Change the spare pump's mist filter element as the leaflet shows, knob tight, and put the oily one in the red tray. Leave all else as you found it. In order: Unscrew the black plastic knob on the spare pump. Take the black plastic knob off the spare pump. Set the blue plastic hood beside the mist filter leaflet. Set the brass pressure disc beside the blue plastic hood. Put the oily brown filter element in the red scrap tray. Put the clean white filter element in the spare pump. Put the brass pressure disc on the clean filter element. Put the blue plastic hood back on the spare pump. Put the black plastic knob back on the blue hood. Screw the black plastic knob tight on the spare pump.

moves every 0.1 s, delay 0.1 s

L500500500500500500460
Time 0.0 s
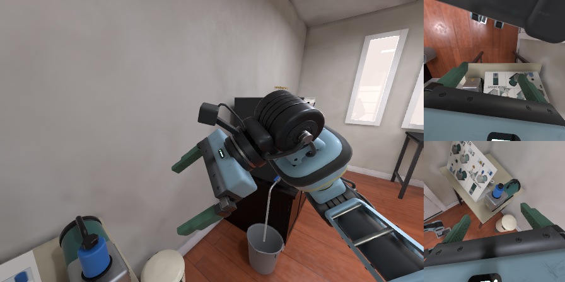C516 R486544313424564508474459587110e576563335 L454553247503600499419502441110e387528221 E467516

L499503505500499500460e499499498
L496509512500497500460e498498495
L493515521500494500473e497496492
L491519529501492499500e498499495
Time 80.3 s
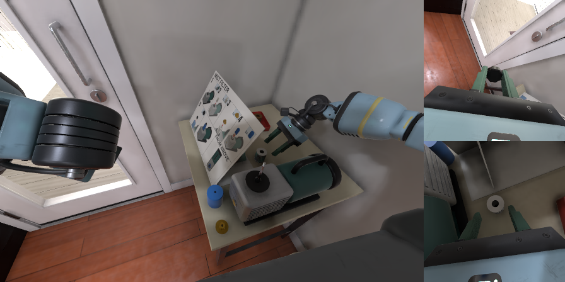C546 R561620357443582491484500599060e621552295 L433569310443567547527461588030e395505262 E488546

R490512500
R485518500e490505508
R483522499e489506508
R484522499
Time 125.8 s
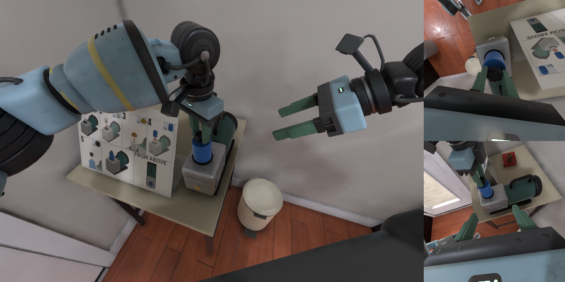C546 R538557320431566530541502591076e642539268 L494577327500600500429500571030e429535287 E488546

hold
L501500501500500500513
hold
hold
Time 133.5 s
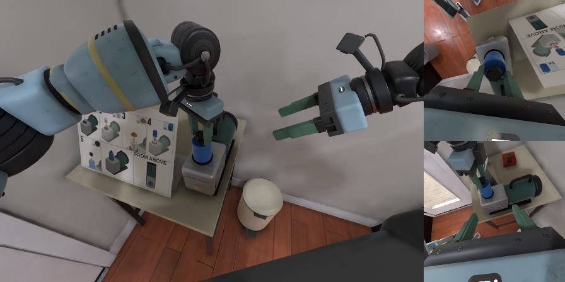C546 R538556320431566530541502591076e642539267 L494577327500600500431500572043e429535287 E488546

L500500500500476500500
L500500500500456500500
L500500500500447500500
L500500500500445500500e499495499
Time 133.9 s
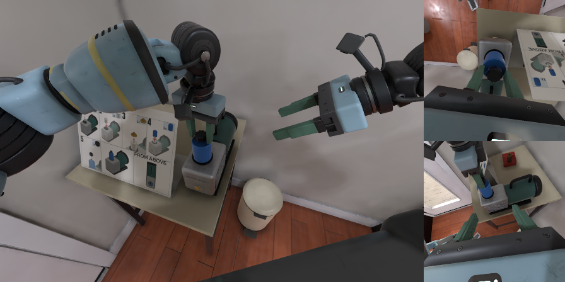C546 R538556320431566530541502591076e642539267 L494577327500600500403500525043e429535287 E488546

L500500500500444500500
L500499500500444500500
L500500500500445500500
L500500500501445500500
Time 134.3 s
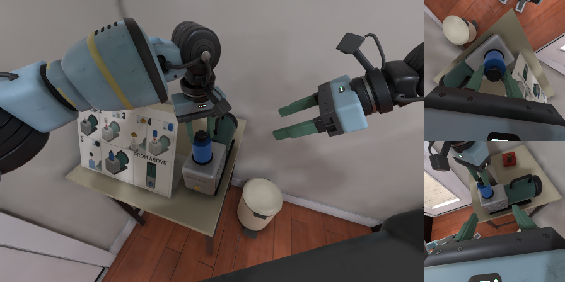C546 R538556320431566530541502591076e642539267 L494577327500600500411500454043e429533287 E488546

L500500500501444500500
L500500500500444499500
L500500500500445499500
L499500500500445500500
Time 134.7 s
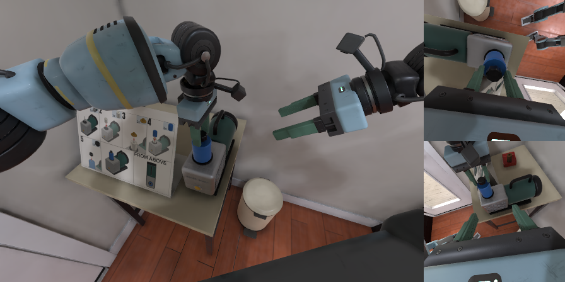C546 R538556320431566530541502591076e642539267 L494577327500600500485500401043e428532287 E488546

L500500500500445500500
L500500500500445500500e501492499
L500500500500445500500
L500500500500444500500
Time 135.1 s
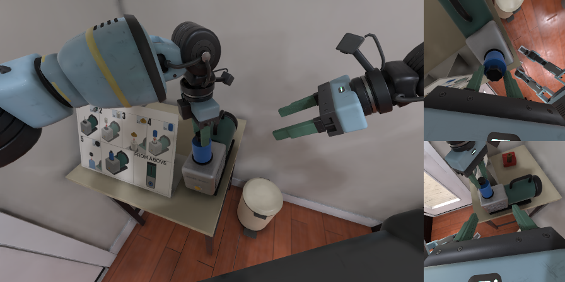C546 R538557320431566530541502591076e642539268 L494577327500600500555500416043e428531286 E488546

L500500500500444499500
L500500500500445500500
L500500500500445500500
L500500500500444500500
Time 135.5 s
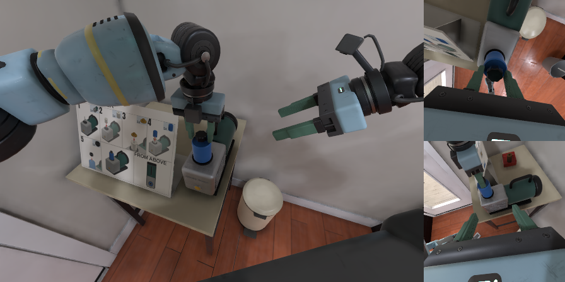C546 R538557320431566530541502591076e642539267 L494577327500600500599500485043e428529286 E488546

L499500500500444500500
L500500500500445500500
L500500500500445500500
L500500500500445500500
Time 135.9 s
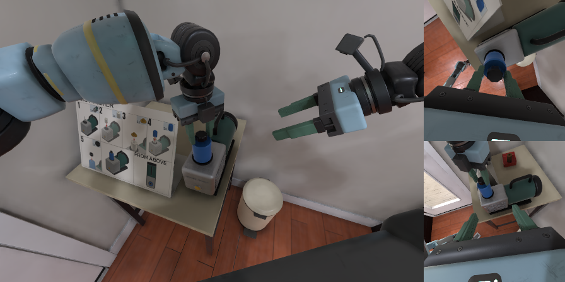C546 R538557320431566530541502591076e642539267 L494577327500600500570500571043e428526286 E488546

L500500500500444500500
L500500500500448500500
L500500500500468500500
L500500500500489500500
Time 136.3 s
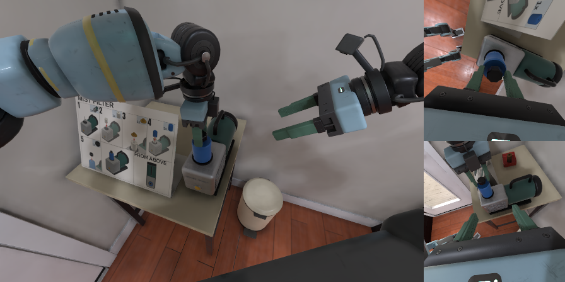C546 R538557320431566530541502591076e642539267 L494577327500600500508500600043e429524285 E488546

hold
hold
L500500500500500500460
L500500500500500500460
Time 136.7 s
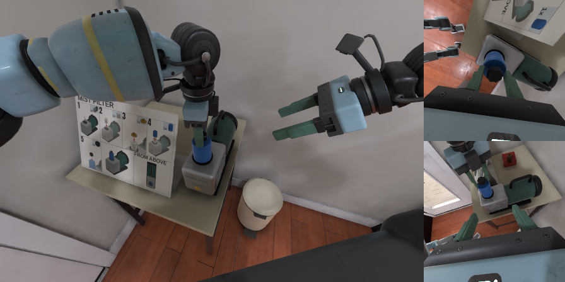C546 R538557320431566530541502591076e642539267 L494577327500600500507500600035e429524285 E488546

L500500500500500500465
hold
L500500500500513500500
L500500500500535500500e499502500
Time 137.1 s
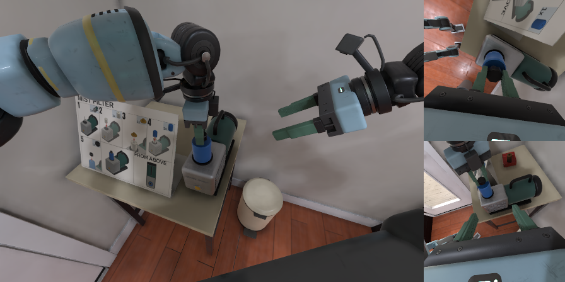C546 R538557320431566530541502591076e642539267 L494577327500600500509500600030e429524285 E488546

L500500500500550500500
L500500499500555500500
L500500499500555500500
L500500499500555500500
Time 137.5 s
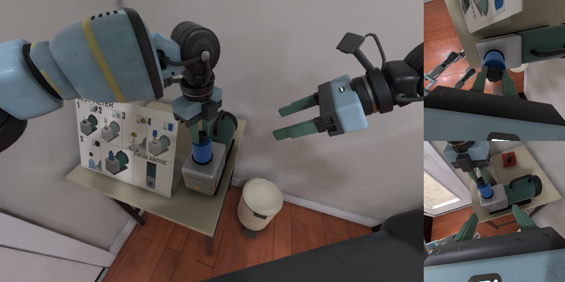C546 R538556320431566530541502591076e642539267 L494577327500600500574500568030e428525285 E488546

L500500499500556500500
L500500499500556500500
L500500499500556500500
L499500499500555500500
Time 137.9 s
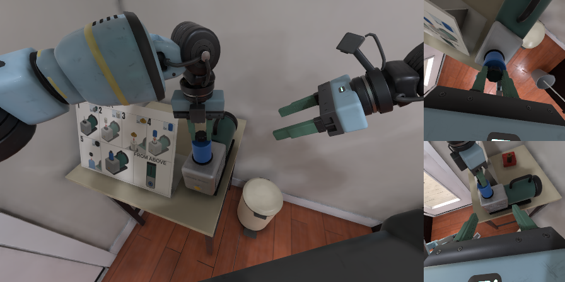C546 R538556320431566530541502591076e642539267 L494577327500600500600499491030e428528286 E488546

L499500499500555500500
L499500499501555500500e500502501
L499500499501556500500
L499500499501556500500
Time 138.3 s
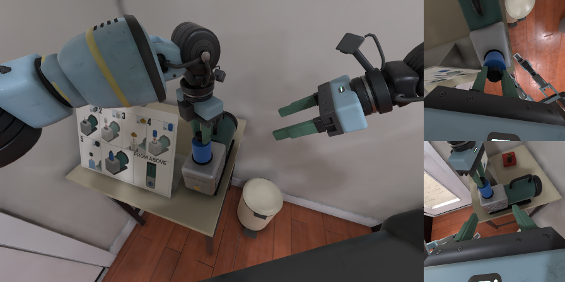C546 R538557320431566530541502591076e642539267 L494577327501600500560499420030e428531286 E488546

L499500499501555501500
L499500500501555500500
L499500500500556500500
L499500500501556500500
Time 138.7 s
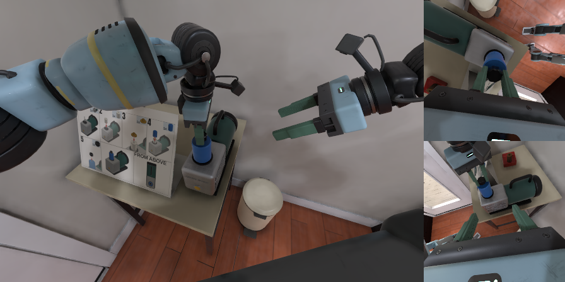C546 R538557320431566530541502591076e642539267 L494577327500600500480500402030e428532287 E488546

L499500500501555500500
L499500500501555500500
L499500500501556500500
L499500500500556500500
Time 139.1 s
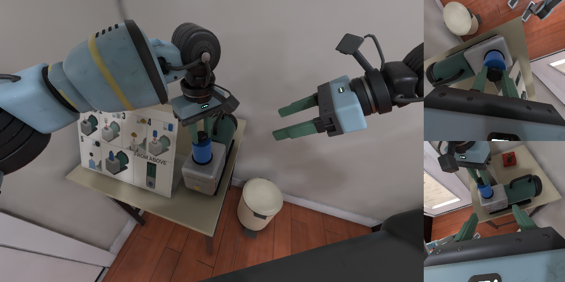C546 R538557320431566530541502591076e642539267 L494577327500600500409500459030e429534287 E488546

L499500500500555500500
L500500500500555500500
L500500500500555500500
L500500500500555500500e500499500
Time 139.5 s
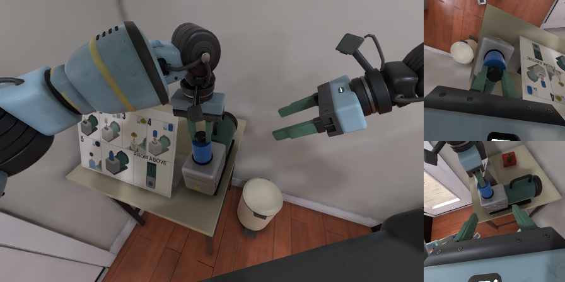C546 R538557320431566530541502591076e642539267 L494577327500600500405500530030e429535287 E488546

L500500500500543500500
L500500500500521500500
hold
hold
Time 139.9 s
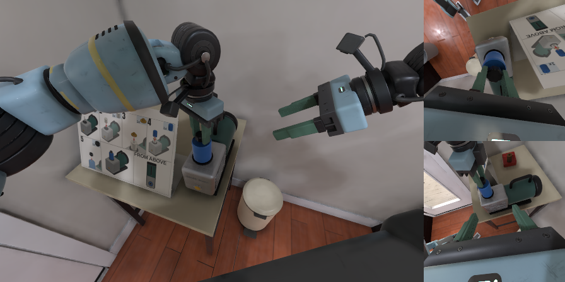C546 R538556320431566530541502591076e642539267 L494577327500600500430500572030e429535287 E488546

L500500500500500500513
hold
hold
hold
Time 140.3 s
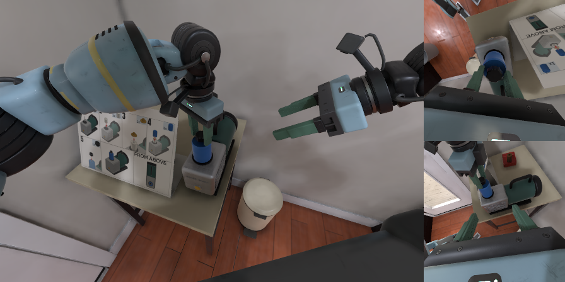C546 R538556320431566530541502591076e642539267 L494577327500600500431500572043e429535287 E488546

L500500500500496500500
L500500500500477500500
L500500500500456500500
L500500500500447500500
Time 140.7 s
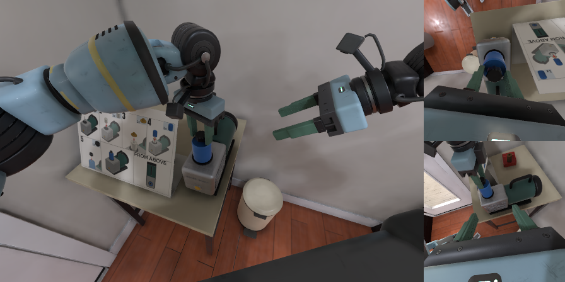C546 R538556320431566530541502591076e642539267 L494577327500600500415500553043e429535287 E488546

L500500500500445500500
L500500500500444500500
L500500500500444500500
L500500500500445500500
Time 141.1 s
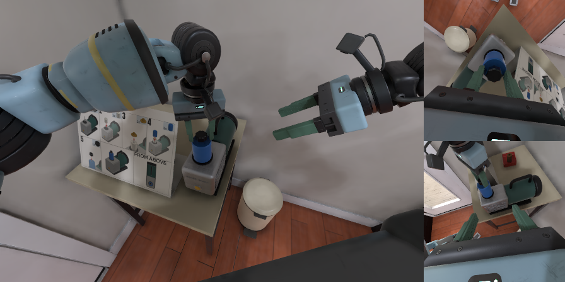C546 R538556320431566530541502591076e642539267 L494577327500600500407500463043e429534287 E488546

L500500500501445500500
L500500500501445500500
L500500500500445499500
L500500500500444499500e499494499
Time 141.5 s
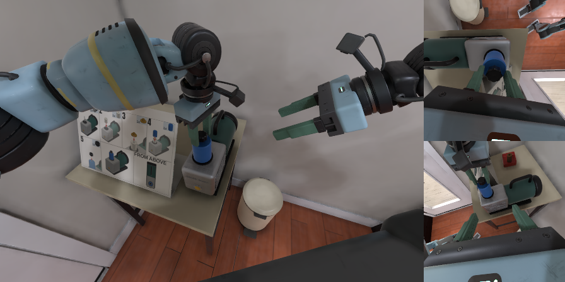C546 R538556320431566530541502591076e642539267 L494577327500600500455500411043e429533287 E488546

L500500500500444500500
L500500500500445500500
L500500500500445500500
L499500500500445500500
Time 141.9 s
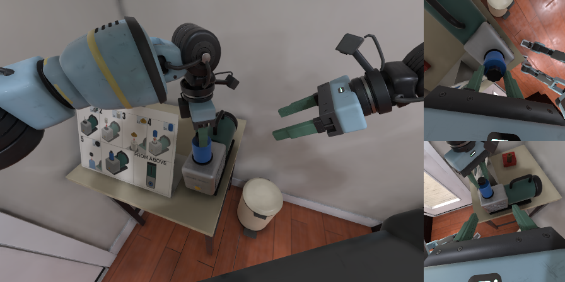C546 R538557320431566530541502591076e642539267 L494577327500600500546500411043e428531287 E488546

L500500500500445500500
L500500500500444500500
L500500500501445500500
L500500500501445500500
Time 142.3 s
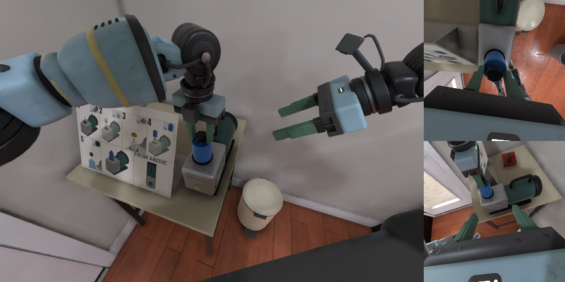C546 R538557320431566530541502591076e642539267 L494577327500600500594500465043e428530286 E488546

L500500500500444500500
L500500500500444500500e500493499
L500500500500445500500
L500500500500445500500
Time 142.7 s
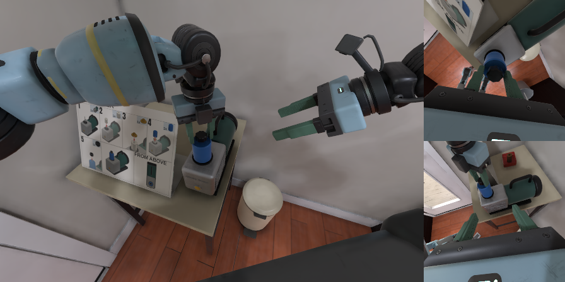C546 R538557320431566530541502591076e642539268 L494578328500600500583500555043e428527286 E488546

L500500500500445499500
L500500500500445500500
L499500500500448500500
L500500500500468500500
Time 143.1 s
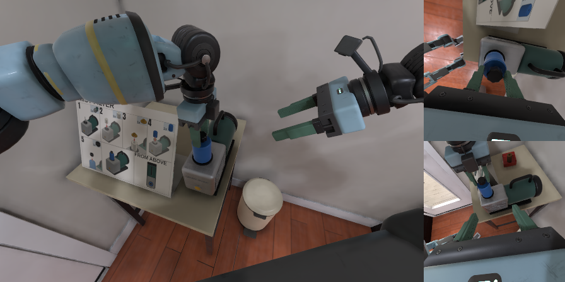C546 R538557320431566530541502591076e642539268 L494578328500600500517500599043e429525285 E488546

L500500500500489500500
L500500500500498500500
hold
hold
L500500500500500500460
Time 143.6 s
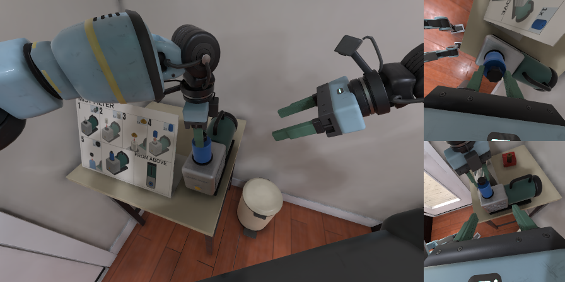C546 R538557320431566530541502591076e642539268 L494578328500600500507500600043e429525285 E488546

L500500500500500500460
L500500500500500500467
hold
L500500500500504500500
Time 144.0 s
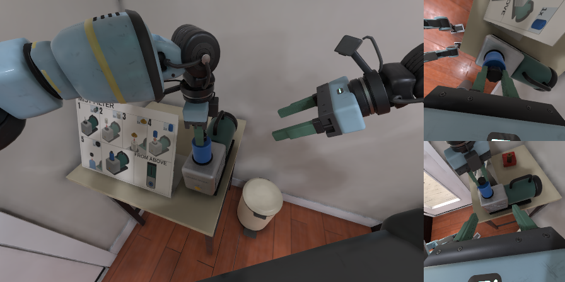C546 R538557320431566530541502591076e642539267 L494578328500600500506500600030e429525285 E488546

L500500500500524500500
L500500500500544500500
L500500499500553500500e500503501
L500500499500555500500
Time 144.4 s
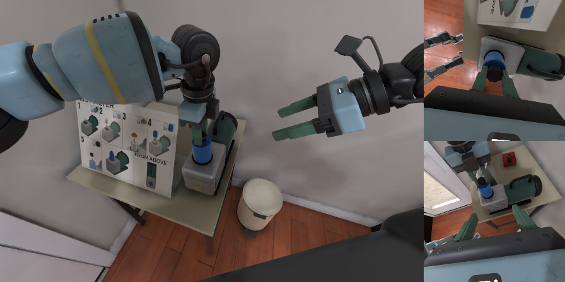C546 R538557320431566530541502591076e642539267 L494578328500600500540500592030e428526286 E488546

L500500499500556500500
L500500499500556501500
L500500499500555501500
L500500499500556501500
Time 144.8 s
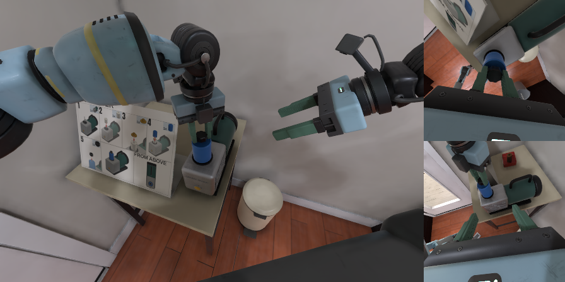C546 R538557320431566530541502591076e642539267 L494577328501600500598499522030e428528286 E488546

L499500499500556501500
L499500499500555501500
L499500499500555501500
L499500499500556501500
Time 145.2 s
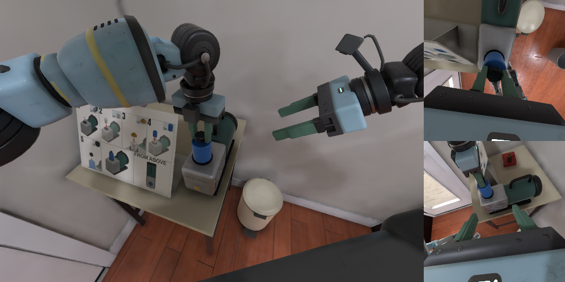C546 R538557320431566530541502591076e642539267 L494577328501600500587499451030e428530286 E488546

L499500499500556501500
L499500499500555501500
L499500499501555501500
L499500500501555501500
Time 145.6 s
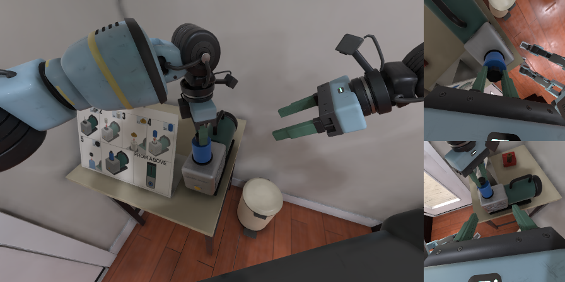C546 R538557320431566530541502591076e642539267 L494577327501600500522499402030e428532287 E488546

L499500500501556501500
L499500500501556500500
L499500500501555500500
L499500500501555500500e499499500
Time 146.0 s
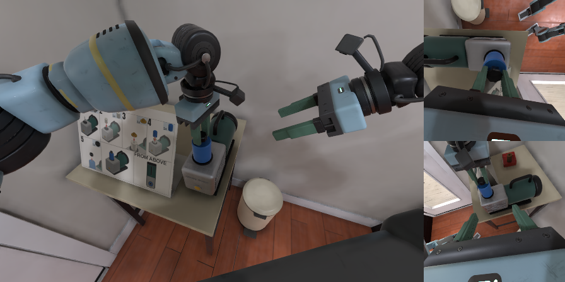C546 R538557320431566530541502591076e642539267 L494577327500600500442500419030e429534287 E488546

L499500500501555500500
L499500501501555500500
L499500501501556500500
L500500501501556500500
